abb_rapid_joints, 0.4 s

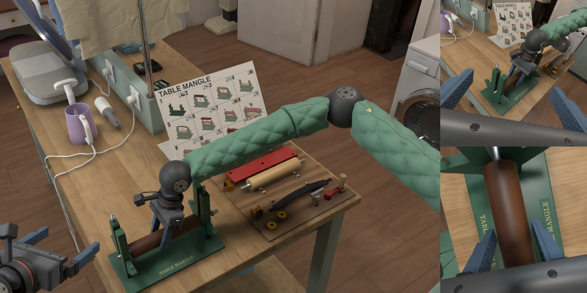R joints 96 12 -103 92 -81 58 -10, 752 229 84, 2 33 -94, 100 -5 0, 51. L joints -45 83 62 119 -47 49 -40, 630 471 364, 53 -76 -37, -82 -58 0, 110. Torso joints 687. Base. Camera 1 536 1032, 64 -45 -62, -58 -81 -1
T_ROB_R: MoveAbsJ [96.4,11.9,-103.2,91.7,-81.2,58.4,-9.7], vmax, fine, tool0;
T_ROB_R: g_MoveTo 51.3;
T_ROB_L: MoveAbsJ [-45.2,82.9,62.3,119.4,-47.5,49.1,-40.4], vmax, fine, tool0;
T_ROB_L: g_MoveTo 110.0;
Set_torso [686.6];
Set_base [0.0,0.0,0.0];

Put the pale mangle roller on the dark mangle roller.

T_ROB_R: MoveAbsJ [101.7,12.6,-99.1,91.9,-75.9,63.6,-10.2], vmax, fine, tool0;
T_ROB_L: MoveAbsJ [-45.2,82.9,62.4,119.4,-47.5,49.2,-40.3], vmax, fine, tool0;
Set_torso [685.6];
Set_base [-0.1,0.2,0.0];
